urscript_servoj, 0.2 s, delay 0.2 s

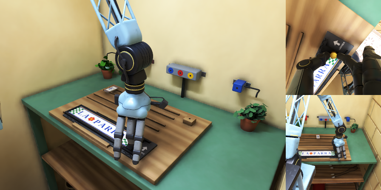R joints -4 38 -34 126 46 29 71, 527 -211 883, 0 0 -100, -73 -68 0, 19, tips 0 -22 175, 30 102 174, 0 20 178, -30 95 176. Torso joints 541. Camera 231 -704 1330, 49 75 -45, 84 -55 1
servoj([-0.0775, 0.6686, -0.5961, 2.2001, 0.8082, 0.5070, 1.2358])
rq_move(223)
set_thumb([0.000, -0.022, 0.175])
set_index([0.030, 0.102, 0.174])
set_middle([0.000, 0.020, 0.178])
set_ring([-0.030, 0.095, 0.176])
set_torso([0.541])

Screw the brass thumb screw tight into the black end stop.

servoj([-0.1094, 0.6817, -0.6349, 2.2018, 0.8565, 0.5225, 1.3874])
rq_move(218)
set_thumb([0.000, -0.024, 0.175])
set_index([0.030, 0.104, 0.173])
set_middle([0.000, 0.022, 0.177])
set_ring([-0.030, 0.094, 0.176])
